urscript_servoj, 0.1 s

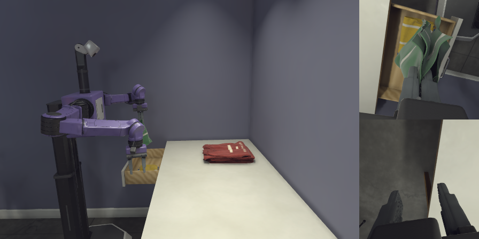R joints 85 99 85 117 -65 -97 -49, 376 -463 984, 0 0 -100, 99 12 0, 51. L joints 85 40 107 123 -39 -129 35, 381 92 1110, 1 0 -100, -100 8 -1, 7. Torso joints 836. Base. Camera 464 -1547 1456, 11 97 -21, 99 -12 -3
servoj([1.4850, 1.7276, 1.4754, 2.0375, -1.1292, -1.6859, -0.8633]) # right
rq_move(118) # right
servoj([1.4883, 0.7017, 1.8590, 2.1466, -0.6864, -2.2592, 0.6070]) # left
rq_move(236) # left
set_torso([0.836])
set_base([0.000, 0.000, 0.0000])

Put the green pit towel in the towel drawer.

servoj([1.4857, 1.7290, 1.4764, 2.0391, -1.1285, -1.6877, -0.8622]) # right
servoj([1.4653, 0.7917, 1.8451, 2.1844, -0.7346, -2.2172, 0.7250]) # left
rq_move(243) # left
set_base([0.000, 0.000, 0.0002])
